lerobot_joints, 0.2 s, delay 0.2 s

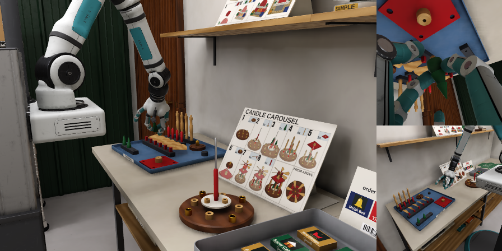R joints -20 23 131 70 28 -143, 436 258 184, 6 50 -87, -18 86 48, 131, tips 0 -43 146, 16 -4 147, 52 72 147, -52 72 147, -14 -4 147. Torso joints 816. Base. Camera -19 -1116 506, 40 89 -22, 91 -41 -2
{"j1.pos": -20.0, "j2.pos": 23.4, "j3.pos": 131.3, "j4.pos": 69.6, "j5.pos": 28.5, "j6.pos": -142.9, "grip.pos": 83, "thumb_x.pos": 0.0, "thumb_y.pos": -42.6, "thumb_z.pos": 146.4, "index_x.pos": 15.6, "index_y.pos": -4.0, "index_z.pos": 147.5, "middle_x.pos": 52.5, "middle_y.pos": 72.1, "middle_z.pos": 146.6, "ring_x.pos": -52.4, "ring_y.pos": 72.1, "ring_z.pos": 146.6, "little_x.pos": -14.4, "little_y.pos": -3.6, "little_z.pos": 147.1, "t1.pos": 815.8, "forward.pos": 0.0, "left.pos": 0.0, "turn_left.pos": 0.0}

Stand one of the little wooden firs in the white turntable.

{"j1.pos": -3.5, "j2.pos": 14.4, "j3.pos": 135.0, "j4.pos": 58.7, "j5.pos": 35.8, "j6.pos": -146.2, "grip.pos": 83, "thumb_x.pos": 0.0, "thumb_y.pos": -42.7, "thumb_z.pos": 146.4, "index_x.pos": 11.0, "index_y.pos": -3.4, "index_z.pos": 145.1, "middle_x.pos": 52.6, "middle_y.pos": 72.4, "middle_z.pos": 146.5, "ring_x.pos": -52.6, "ring_y.pos": 72.4, "ring_z.pos": 146.4, "little_x.pos": -9.3, "little_y.pos": -3.1, "little_z.pos": 144.9, "t1.pos": 815.8, "forward.pos": -0.2, "left.pos": 0.2, "turn_left.pos": 0.0}
